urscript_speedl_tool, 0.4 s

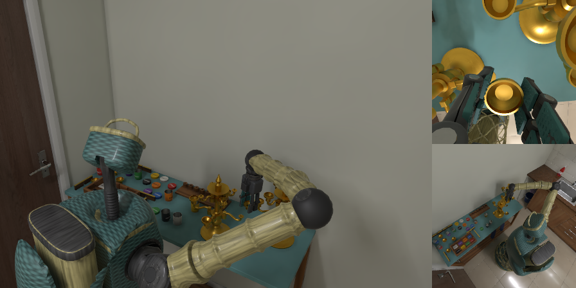R 183 958 1276, -4 100 1, 60 4 -80, 40. Camera 1174, 2 46 89, 100 -4 0

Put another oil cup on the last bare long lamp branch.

speedl(in_tool([-0.008, -0.020, 0.022, 0.00, 0.00, 0.00]), a=5)
rq_move(252)
